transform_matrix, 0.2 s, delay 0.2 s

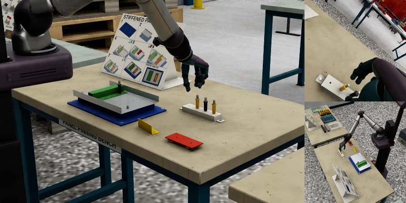R 597 -79 113, 5 2 -100, 98 22 5, 35, tips 15 21 125, 24 72 126, 6 70 125, -10 40 66, -22 39 60. Camera -414 -1499 653, 48 81 -32, 86 -51 -2
matrix: -0.216 0.975 0.050 0.597 0.976 0.215 0.020 -0.079 0.009 0.054 -0.999 0.113; gripper: 0.035; thumb: 0.015 0.021 0.125; index: 0.024 0.072 0.126; middle: 0.006 0.070 0.125; ring: -0.010 0.040 0.066; little: -0.022 0.039 0.060

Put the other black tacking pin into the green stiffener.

matrix: -0.193 0.981 0.005 0.624 0.981 0.193 0.003 -0.116 0.002 0.005 -1.000 0.098; gripper: 0.014; thumb: 0.016 0.037 0.122; index: 0.023 0.062 0.124; middle: 0.006 0.061 0.123; ring: -0.010 0.040 0.063; little: -0.021 0.039 0.058
